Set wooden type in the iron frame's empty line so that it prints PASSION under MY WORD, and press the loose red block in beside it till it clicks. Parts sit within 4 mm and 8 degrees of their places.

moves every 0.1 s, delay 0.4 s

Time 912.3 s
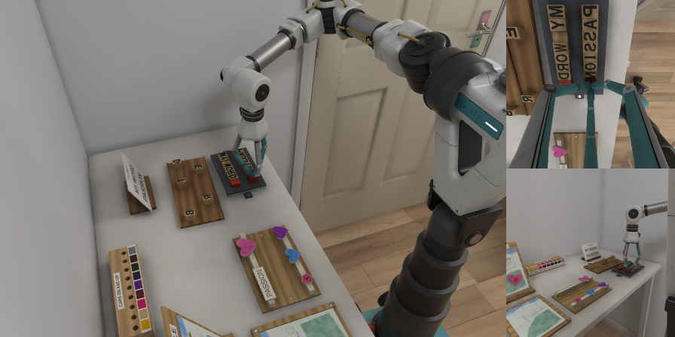C540 R503704488500600500598500482001t500494699i506504699m494504699e561608552

R501493499t500498500i501501500m498501500
R501487499t500492500i506504500m493504500
R501473499t500487500i511506500m489506500
R501461499t500484500i514508500m486508500
R501451499t500484500i515509500m485508500
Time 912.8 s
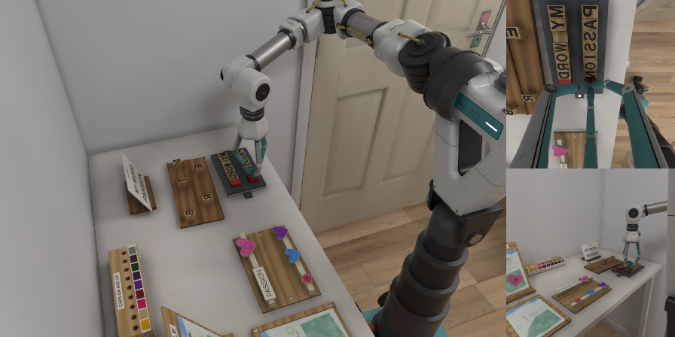C540 R503704488500600500598500482001t500493700i506504700m494503700e561608552

R502448499t500484500i515509500m485509500
R502450499t500484500i515509500m485509500
R502455499t500489499
R501465499
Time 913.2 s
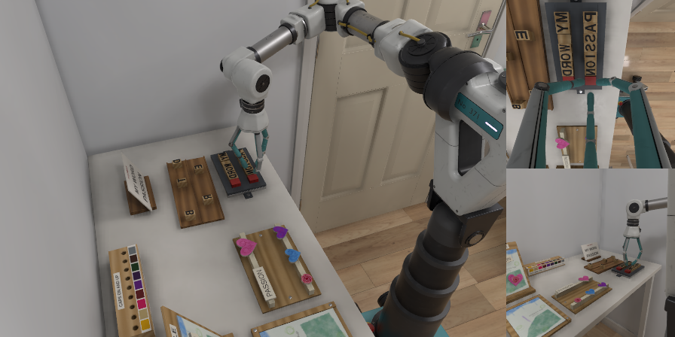C540 R503696488500600500598500482032t500477700i519511700m481511700e562607552

R501475499
R501485499
hold
hold
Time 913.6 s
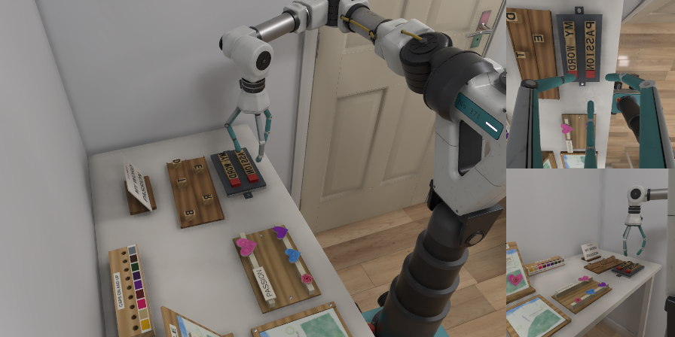C540 R503681488500600500598500482070t500458700i536521700m464521700e564604553

hold
hold
hold
hold
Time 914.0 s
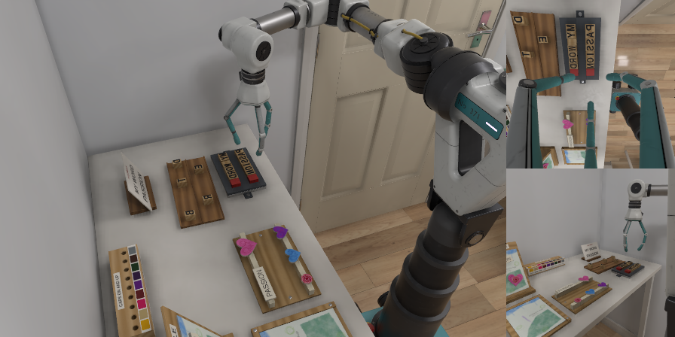C540 R504677488500600500598500482072t500458699i536521700m464521700e564604553

hold
hold
hold
hold
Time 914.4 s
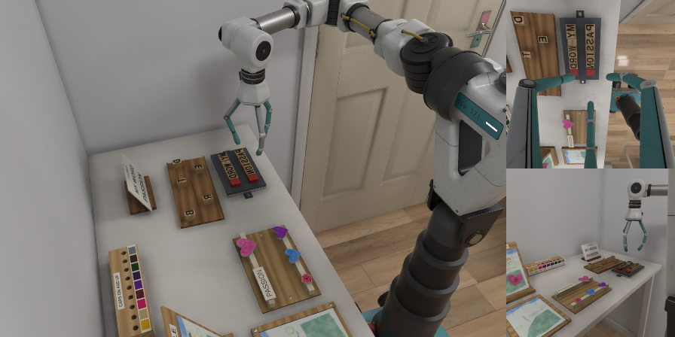C540 R504677488500600500598500482072t500458699i536521700m464521700e564604553

hold
hold
hold
hold
